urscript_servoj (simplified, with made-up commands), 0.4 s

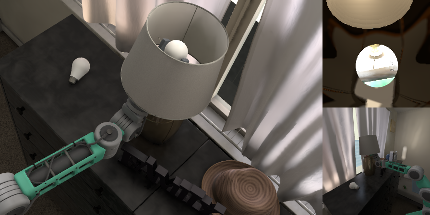R joints 55 20 9 69 -12 -65 165, 478 -528 402, 38 -39 84, 82 56 -11, 66. Torso joints 516. Camera -160 -346 1271, 48 -15 -87, -2 -99 16
servoj([0.9615, 0.3541, 0.1506, 1.2098, -0.2140, -1.1338, 2.8760])
rq_move(102)
set_torso([0.516])

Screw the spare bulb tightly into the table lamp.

servoj([1.1614, 0.5977, 0.1114, 0.8942, -0.9070, -1.0148, 2.8719])
rq_move(125)
